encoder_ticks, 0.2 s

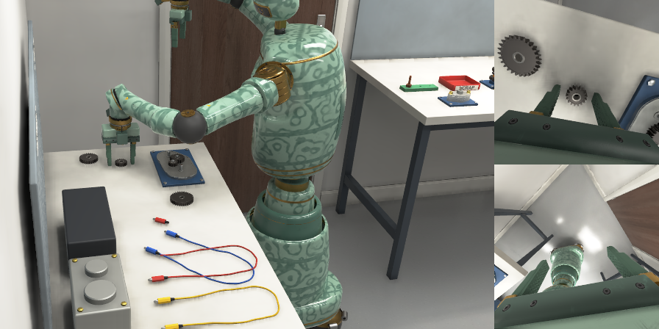R joints 127 46 -94 97 156 -128 98, 493 -242 248, 0 0 -100, 0 -100 0, 110. L joints 83 55 -76 93 114 -109 7, 531 334 13, 1 0 -100, -90 -43 -1, 60. Torso joints 265. Base. Camera -62 2043 948, 10 -88 -46, -99 -15 7
3487,2573,980,3152,3819,589,3167,110,2988,2676,1186,3106,3349,809,2129,60,265,0,0,2048

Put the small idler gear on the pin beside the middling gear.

3487,2573,980,3152,3819,589,3167,110,2991,2672,1183,3104,3349,803,2134,20,265,0,0,2048
